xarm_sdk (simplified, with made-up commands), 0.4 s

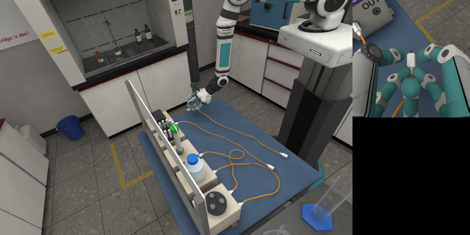R 644 -145 67, 74 -12 -67, -67 -31 -68, 24, tips 0 -28 146, 27 -9 147, 5 10 148, 12 -17 93, -9 -1 147. Base. Camera 799 718 775, -4 -75 -66, -96 20 -18
arm.set_servo_cartesian([644.2, -145.3, 66.9, -134.5, -18.0, -82.7])
arm.set_gripper_position(129)
arm.move_thumb(0.0, -28.4, 146.4)
arm.move_index(27.2, -8.6, 146.9)
arm.move_middle(4.8, 9.6, 148.0)
arm.move_ring(12.1, -16.9, 93.1)
arm.move_little(-9.1, -1.4, 147.1)
base.move(0.0, 0.0, 0.0)

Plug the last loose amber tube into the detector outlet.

arm.set_servo_cartesian([692.1, -136.7, 65.0, -132.7, -22.1, -66.4])
arm.set_gripper_position(115)
arm.move_thumb(0.0, -28.0, 146.3)
arm.move_index(27.2, -8.5, 146.9)
arm.move_middle(0.4, 6.3, 145.4)
arm.move_ring(11.7, -16.7, 93.4)
arm.move_little(-3.1, 2.0, 143.4)
